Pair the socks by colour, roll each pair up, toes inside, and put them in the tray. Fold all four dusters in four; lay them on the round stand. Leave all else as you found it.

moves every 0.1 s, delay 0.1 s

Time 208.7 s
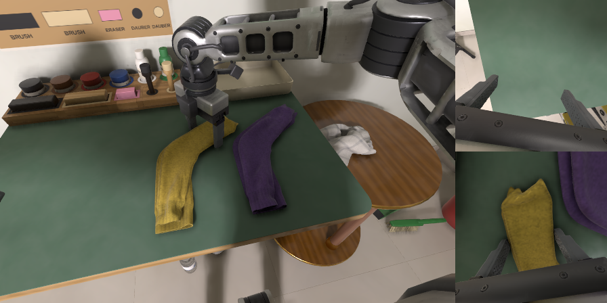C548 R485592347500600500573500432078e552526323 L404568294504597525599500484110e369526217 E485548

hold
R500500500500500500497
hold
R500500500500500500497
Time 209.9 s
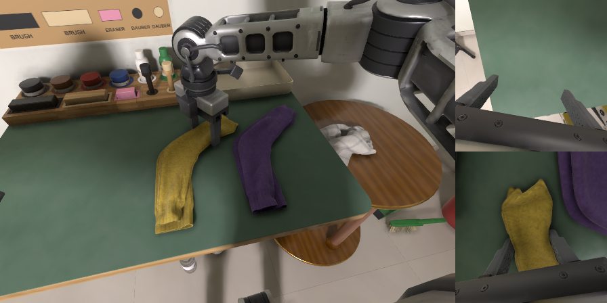C548 R485592347500600500573500432060e552526323 L404568294504597525599500484110e369526217 E485548

hold
R500500500500500500497
hold
R500500500500500500497
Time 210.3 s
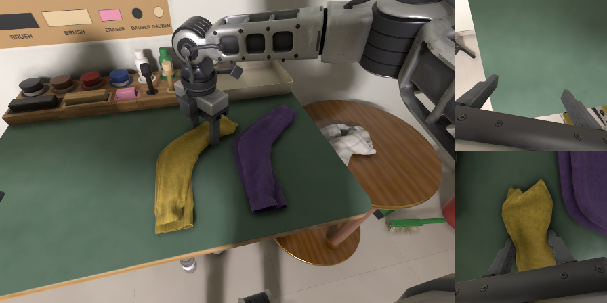C548 R485592347500600500573500432054e552526323 L404568294504597525599500484110e369526217 E485548

hold
R500500500500500500497
hold
R500500500500500500497
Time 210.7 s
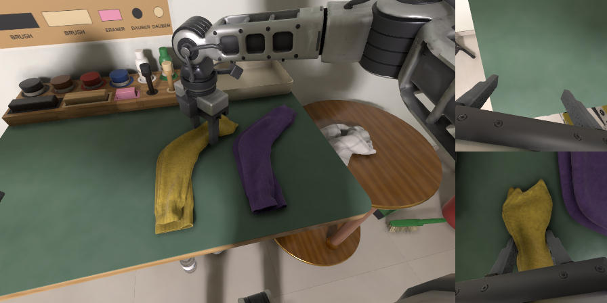C548 R485592347500600500573500432048e552526323 L404568294504597525599500484110e369526217 E485548

hold
R500500500500500500497
hold
R500500500500500500497
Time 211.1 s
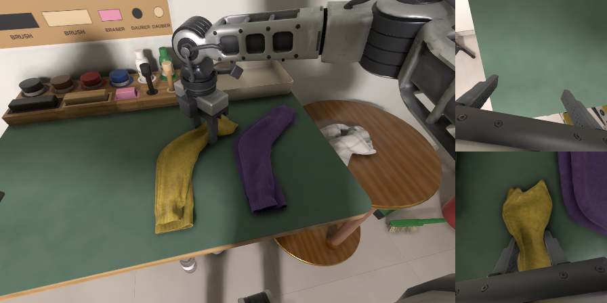C548 R485592347500600500573500432042e552526323 L404568294504597525599500484110e369526217 E485548

hold
R500500500500500500497
hold
R500500500500500500497
